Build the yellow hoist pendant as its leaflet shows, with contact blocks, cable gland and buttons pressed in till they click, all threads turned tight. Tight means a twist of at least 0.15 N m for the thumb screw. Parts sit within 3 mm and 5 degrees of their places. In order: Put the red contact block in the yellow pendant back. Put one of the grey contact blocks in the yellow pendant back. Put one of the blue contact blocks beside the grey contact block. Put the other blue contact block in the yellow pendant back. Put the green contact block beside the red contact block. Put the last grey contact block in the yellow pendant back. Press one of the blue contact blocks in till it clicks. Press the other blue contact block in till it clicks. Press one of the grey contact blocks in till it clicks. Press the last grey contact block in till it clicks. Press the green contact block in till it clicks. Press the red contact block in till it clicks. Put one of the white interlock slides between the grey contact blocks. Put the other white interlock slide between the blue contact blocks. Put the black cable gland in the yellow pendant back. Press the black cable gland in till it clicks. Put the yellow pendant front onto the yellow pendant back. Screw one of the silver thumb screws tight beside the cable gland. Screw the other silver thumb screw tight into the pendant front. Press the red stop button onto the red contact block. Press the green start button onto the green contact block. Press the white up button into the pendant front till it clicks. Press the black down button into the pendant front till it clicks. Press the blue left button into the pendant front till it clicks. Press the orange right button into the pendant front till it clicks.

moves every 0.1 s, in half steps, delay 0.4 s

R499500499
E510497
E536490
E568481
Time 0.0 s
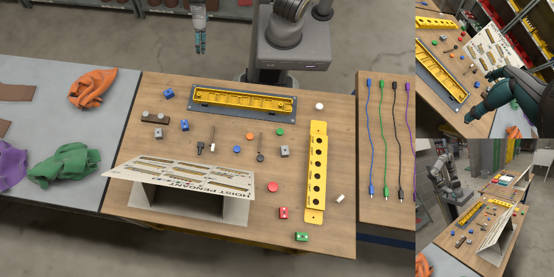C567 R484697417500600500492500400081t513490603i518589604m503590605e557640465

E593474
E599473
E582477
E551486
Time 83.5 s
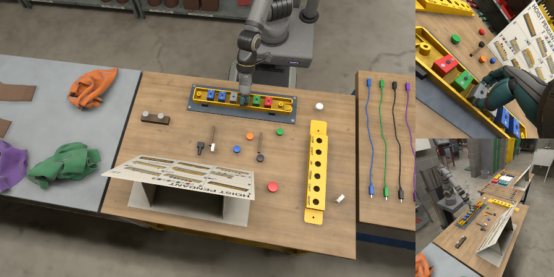C567 R520750392500600500482500402030t513517605i520560605m505560605e551670482

Rt500499500i500499500m500499500
Ri500501500m500501500
Rt500498500i500502500m500502500
Rt500498500i500503500m500502500
Rt500496500i500503500m500503500
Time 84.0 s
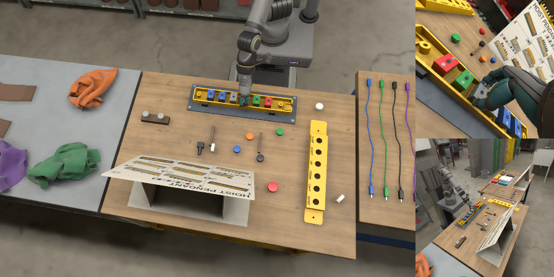C567 R519751392500600500482500402031t513517604i520560605m505560606e551670482

Rt500492500i500509500m500508500
R500502500t500491500i500510500m500508499
Rt500492500i500511500m500508500
Rt500498500i500510500m501507500
Rt500501500i501511500m501505500
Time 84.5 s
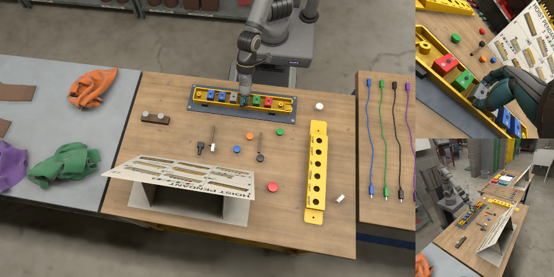C567 R519751392500600500482500402033t513516604i520561605m505563606e551670482

Rt500503500i500504500m501501500
R499484498i500497500m500497500
R499456498i500495500
R498446501
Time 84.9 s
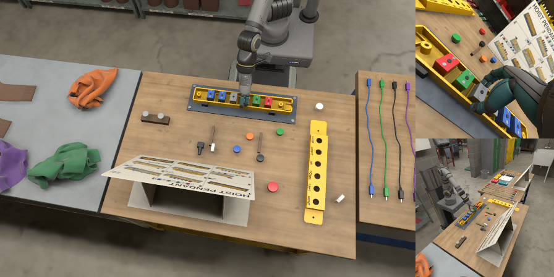C567 R520751392500600500482500402050t512507604i520569605m505570605e551670482

R496458501
Rm500499500
hold
hold
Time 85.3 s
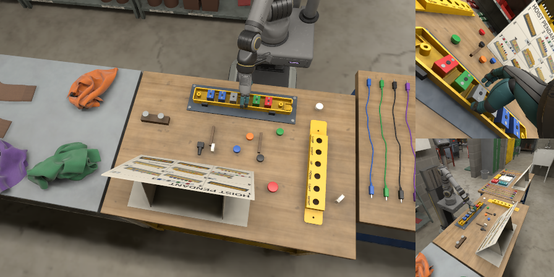C567 R520749392500600501482501402047t512510604i520570605m506570605e551670483

hold
Rt504502501i500503500
Rt524514499i501514499m500510502
Rt542533489i501531493m500531499
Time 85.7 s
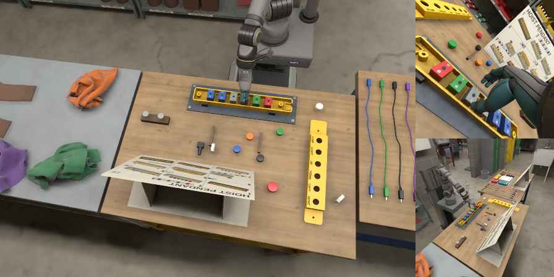C567 R519744392500600500482500402046t512510604i520569605m505568605e550670486

Rt543551474i502540484m499549489
Rt521560462i501537479m498545484
Rt497550465m498528485
Rm499512491
Rt490512493i499500500m500503497
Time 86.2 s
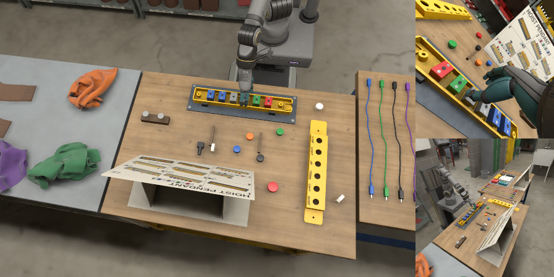C567 R519744392500600501482500402047t543528602i521589603m506587607e550670486

Rt495496504i495481515m499484510
Rt493482511i492454524m499443513
Rt484470510i493433519m501418487
Rt474462501i498439507m502431465
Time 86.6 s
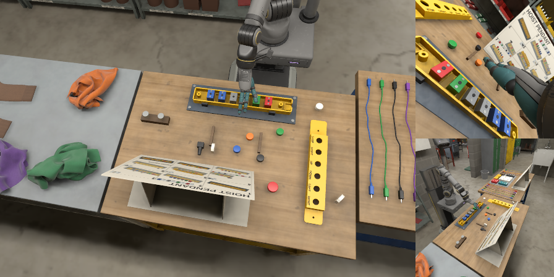C567 R519744392500600501482500402025t552584564i522618584m504624591e550670486

Rt477468495i500461498m503465462
Rt482478494i501484497
Rt491491497i500493498m500498493
Rt496496499m500499495
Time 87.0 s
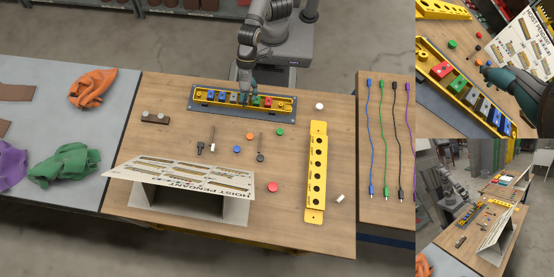C567 R519744392500600501482500402000t540565574i513568608m503555596e550670486

R488492502t499498499i500498500
R468478505500498500500t499499499
R432472512t499499499
R397478520
